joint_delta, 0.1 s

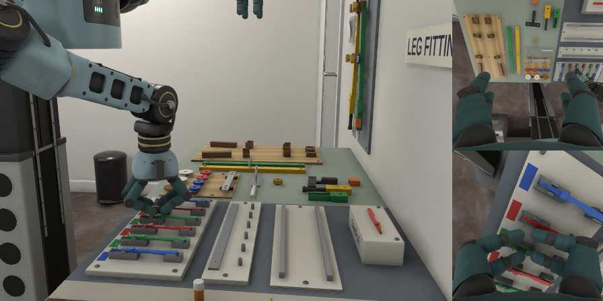R joints 27 61 -74 123 46 -69 37, 278 -198 9, -4 8 -100, 90 44 0, 7, tips 19 -11 109, 19 11 109, -19 12 109, -19 -11 109. L joints 114 39 -92 102 -69 99 -25, 434 125 409, 0 0 -100, 0 -100 0, 112, tips 19 66 131, 19 -66 131, -19 -66 131, -19 66 131. Torso joints 800. Base. Camera 515 -957 316, -13 97 -23, 99 13 -1

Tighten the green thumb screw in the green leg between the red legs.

R518505483502512496382501t500500500i500500500m500501500r500499500 B500500500
